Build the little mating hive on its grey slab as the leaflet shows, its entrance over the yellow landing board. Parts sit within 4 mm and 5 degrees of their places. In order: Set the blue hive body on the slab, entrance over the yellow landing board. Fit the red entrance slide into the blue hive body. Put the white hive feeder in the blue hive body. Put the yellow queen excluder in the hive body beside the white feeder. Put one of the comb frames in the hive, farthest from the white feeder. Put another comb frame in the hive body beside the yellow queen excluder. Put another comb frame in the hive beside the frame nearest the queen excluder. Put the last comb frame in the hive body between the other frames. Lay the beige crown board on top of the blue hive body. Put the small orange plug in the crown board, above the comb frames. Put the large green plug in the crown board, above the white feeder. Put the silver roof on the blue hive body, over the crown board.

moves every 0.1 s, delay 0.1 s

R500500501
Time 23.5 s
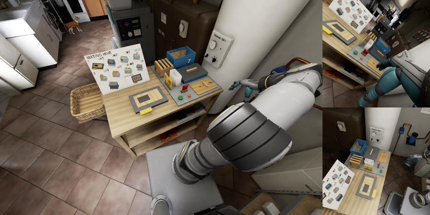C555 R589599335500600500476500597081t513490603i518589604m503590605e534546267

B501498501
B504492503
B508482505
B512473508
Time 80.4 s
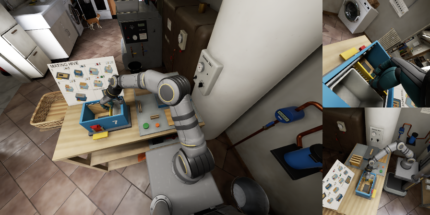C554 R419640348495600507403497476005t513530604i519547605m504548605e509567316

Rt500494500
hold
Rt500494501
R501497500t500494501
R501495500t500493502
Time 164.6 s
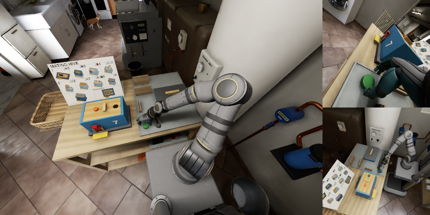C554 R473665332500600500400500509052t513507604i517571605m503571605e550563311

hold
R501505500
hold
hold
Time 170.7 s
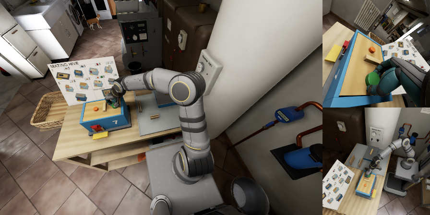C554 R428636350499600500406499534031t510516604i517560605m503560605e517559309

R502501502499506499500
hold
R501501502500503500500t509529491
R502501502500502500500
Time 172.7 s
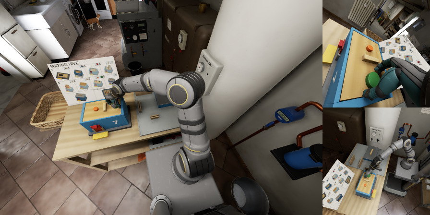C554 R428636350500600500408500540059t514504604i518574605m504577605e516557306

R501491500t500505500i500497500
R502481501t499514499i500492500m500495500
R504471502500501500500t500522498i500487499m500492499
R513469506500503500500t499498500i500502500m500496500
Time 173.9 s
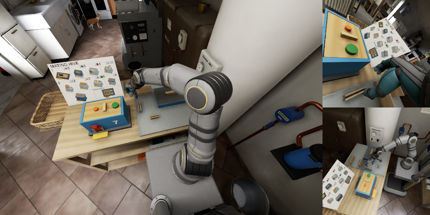C554 R459630366499600500425499566052t513507604i518572605m504572605e528551297

R563517533500517499500
R563517533500517499500
R563518532500517499500
R563518533500518500500
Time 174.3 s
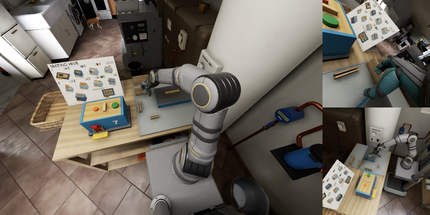C554 R482636379500600499441500581052t513507604i518572605m504572605e532551299

R563517533500518500500
R563517533500518500500
R562517533500517499500
R561517532500517499500
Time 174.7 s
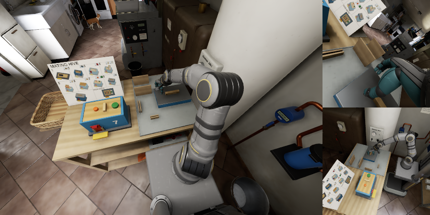C554 R500641389499600499456500590052t513507604i518572605m504572605e536554303

R557516530501516499500
R549514525501514500500
R536510519501510500500
R523506512500507500500
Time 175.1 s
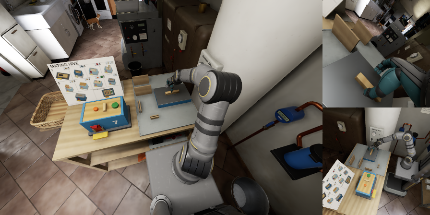C554 R516646398499600500471500596052t513507604i518572605m504572605e539557308

hold
R504501502
hold
hold
R500503500t500503500i500496500m500497500
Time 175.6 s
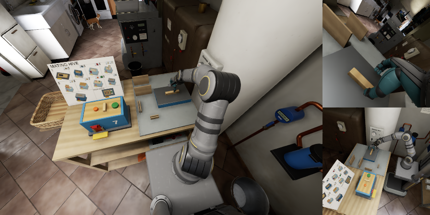C554 R519647399500600500475500597052t513507604i518572605m504572605e539558309

R499508501t500505500i500494500m500495500
R499515501501500499500t500505500
R499520501t500505500i500495500m499495500
R499523500t500504500i500496500m499495500
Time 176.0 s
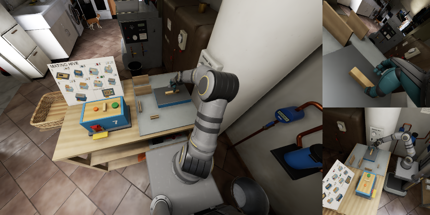C554 R519651399500600500475500597042t513512604i518566605m504567605e539559311

R500523500t500504500i500498500m500499500
R500519500t501513498i500492499m500496499
R500514500t500501500i500499500m500499500
R500508500t500509498i500494499m500495499
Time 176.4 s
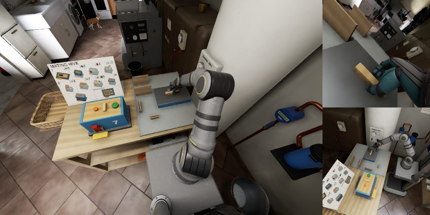C554 R519657399500600501475500597028t513520604i518560605m503563605e539562314

Rt499495501i500503501m500500501
hold
Rt500494501m500502500
hold
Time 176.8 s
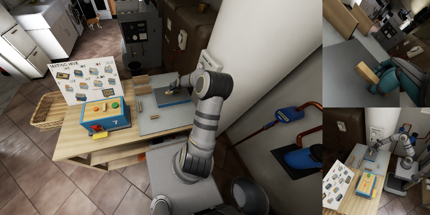C554 R519658399500600501475500597034t512516604i518563606m503563605e539562315

hold
Rt500506500i500494500m500495500
Rt500505500m500496500
Rt500505500i500494500m500496500
Rt500504500i500494500m500495500
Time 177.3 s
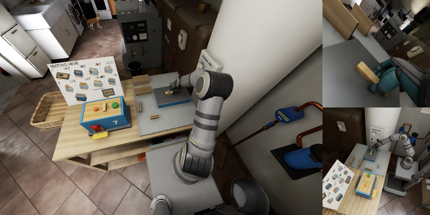C554 R519658399500600501475500597025t513520604i518557606m503559605e539562315

Rt500504500i500494500
Rt500504500i500494500m500495500
Rt500499500i500493499m500495500
Ri500499499m500495500
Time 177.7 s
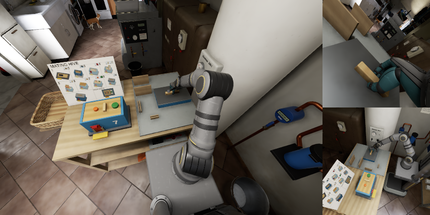C554 R519658399500600501475499597018t513522605i518552606m503553605e539562315

Rm500495500
Rt500503500i500497499m501500500
Rt501510498i499491498m500499499
Rt501518495i499487496m500496497
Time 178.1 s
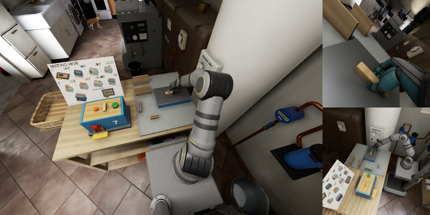C554 R519658399500600501475499597017t513522605i518551606m504552605e539562314

Rt502521493i499485495m500493497
Ri499485494
R501497500
R501492500
R500483500i500485494
R500470500
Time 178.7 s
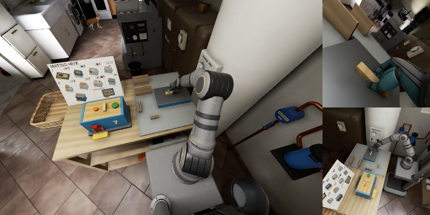C554 R519658399500600500475500597015t513523604i517550605m503551605e539562314

R498460499
R497452498
R493449496
R489448495
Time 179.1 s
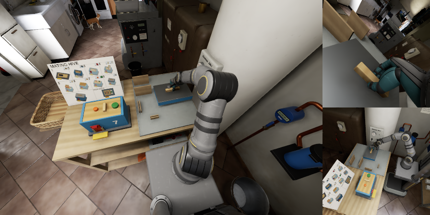C554 R518645399501600501475499597015t513523604i518550606m504551605e538557307

R483450492
R477451489
R470454486
R464457483
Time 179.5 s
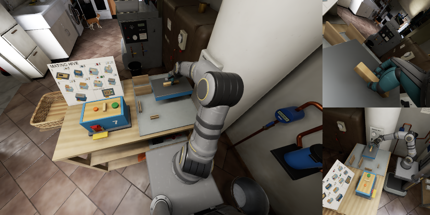C554 R512629396500600501475499597015t513523604i518550606m504551605e533552299

R458463480
R452468477
R448475474
R444480473
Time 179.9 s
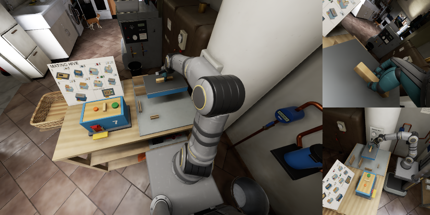C554 R498618389501600501475499597015t513523604i518550606m504551605e529549291

R441486471
R438490470
R436494469
R435497469
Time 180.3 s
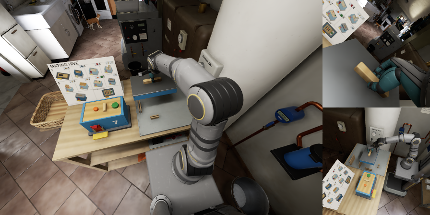C554 R479613379501600501475500597015t513523604i518550606m504551605e525548288

R434500469
R433501468500499501500
R433502468e482507514
R433502467
